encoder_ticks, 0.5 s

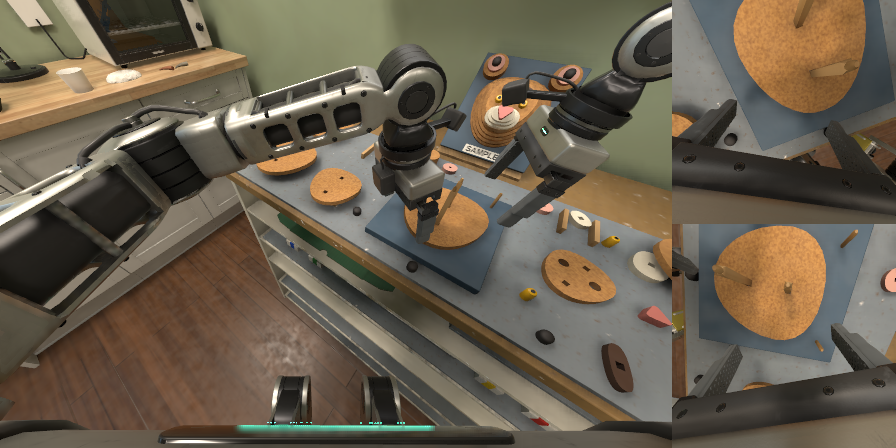R joints 112 70 -103 113 105 -84 -33, 400 -278 98, 5 18 -98, 97 -25 0, 110. L joints 81 0 -75 90 78 -92 15, 392 -121 64, 6 -22 -97, -95 -31 1, 110. Torso joints 346. Base. Head 0 50. Camera 117 0 355, 64 0 -77, 0 -100 0
3321,2841,872,3330,3248,1087,1668,110,2969,2049,1193,3067,2930,1005,2219,110,346,0,0,2048,2049,2617

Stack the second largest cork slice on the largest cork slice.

3349,2649,904,3188,3355,1133,1707,98,2972,2217,1236,3060,2981,987,2007,106,345,0,0,2048,2049,2617
